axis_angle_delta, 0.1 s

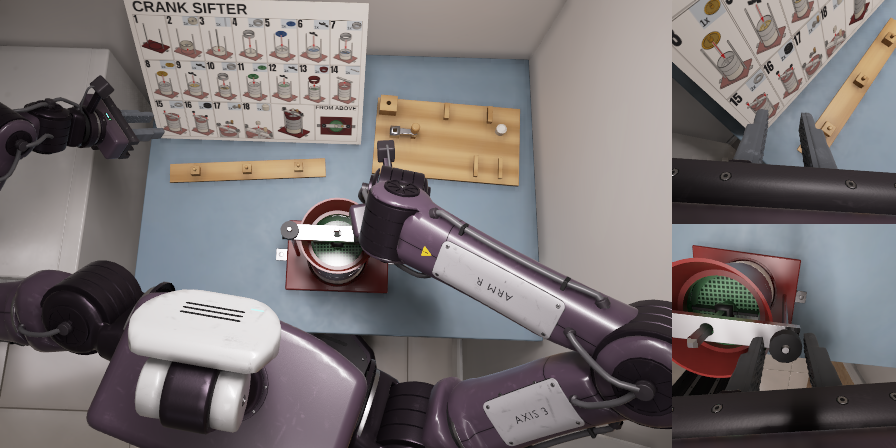R 331 -101 224, 0 0 -100, 51 -86 0, 37. L 401 377 126, 52 -36 -78, -57 -82 0, 29. Base. Camera 115 -102 1109, 22 9 -97, 35 -94 0

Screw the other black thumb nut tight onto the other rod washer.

right position: 0.1 -0.1 0.0; rotation: 0.01 0.01 1.00 28.8
left position: 0.0 0.0 0.0
base: 0.0 0.0 0.0
